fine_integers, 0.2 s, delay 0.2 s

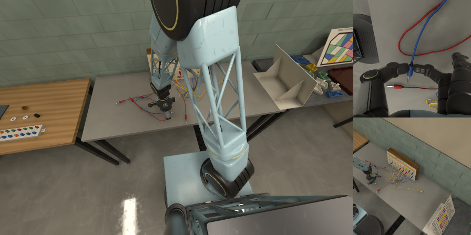R 513 187 41, 7 -7 -100, 99 8 7, 7, tips 0 -19 157, 30 105 172, 0 12 159, -30 108 170. Base. Camera 8 193 781, 52 -8 -85, -14 -99 0
51329,18690,4099,20639,22376,-18,724,0,-1869,15678,3034,10481,17179,0,1185,15925,-3034,10762,17048,0,0,0

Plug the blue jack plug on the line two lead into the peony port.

51367,18744,4489,20639,22379,-38,0,0,-697,15042,3034,9943,17415,0,-646,14856,-3034,10656,17118,8,0,-1
